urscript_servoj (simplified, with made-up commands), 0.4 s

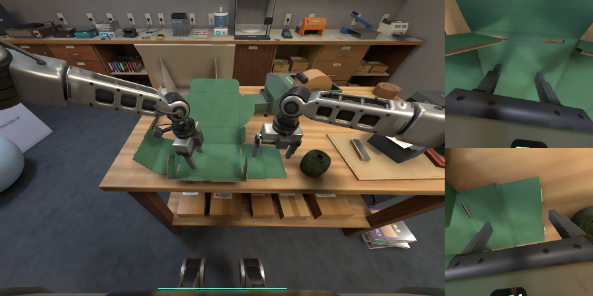R joints 79 43 -91 99 82 -81 -122, 449 -173 31, 0 4 -100, -3 -100 -4, 110. L joints 100 26 -124 94 -76 54 138, 446 94 16, -3 -13 -99, 98 -20 0, 65. Torso joints 390. Base. Head 0 49. Camera 117 0 441, 66 0 -75, 0 -100 0
right: servoj([1.3776, 0.7463, -1.5930, 1.7240, 1.4327, -1.4094, -2.1255])
right: rq_move(0)
left: servoj([1.7513, 0.4537, -2.1642, 1.6452, -1.3195, 0.9475, 2.4113])
left: rq_move(105)
set_torso([0.390])
set_base([0.000, 0.000, 0.0000])
set_head([0.0003, 0.8492])

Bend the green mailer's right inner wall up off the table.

right: servoj([1.3754, 0.7372, -1.5959, 1.7158, 1.4247, -1.4110, -2.1223])
left: servoj([1.7334, 0.4511, -2.1710, 1.6330, -1.3284, 0.9322, 2.4044])
set_base([0.000, 0.000, -0.0001])
set_head([-0.0025, 0.8484])
